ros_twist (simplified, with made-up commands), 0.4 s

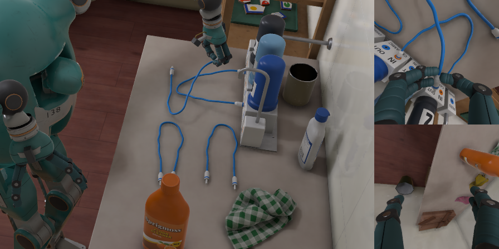R 346 -335 285, 41 -12 -90, 74 62 25, 126, tips 0 -75 146, 12 74 147, -12 74 147. L 431 457 127, 22 5 -97, -85 50 -17, 4, tips 0 14 129, 12 -4 131, -12 -11 131. Camera 861 -944 1309, -24 66 -71, 90 43 9

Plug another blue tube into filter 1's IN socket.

right_twist: {linear: {x: 0.000, y: 0.000, z: 0.000}, angular: {x: 0.00, y: 0.00, z: 0.00}}
right_gripper: {position: 0.126}
right_thumb: {thumb_x: 0.000, thumb_y: 0.000, thumb_z: 0.000}
right_index: {index_x: 0.000, index_y: 0.000, index_z: 0.000}
right_middle: {middle_x: 0.000, middle_y: 0.000, middle_z: 0.000}
left_twist: {linear: {x: 0.060, y: 0.025, z: -0.132}, angular: {x: 0.04, y: 0.21, z: -1.06}}
left_gripper: {position: 0.000}
left_thumb: {thumb_x: 0.000, thumb_y: 0.000, thumb_z: 0.000}
left_index: {index_x: 0.000, index_y: 0.000, index_z: 0.000}
left_middle: {middle_x: 0.000, middle_y: 0.000, middle_z: 0.000}
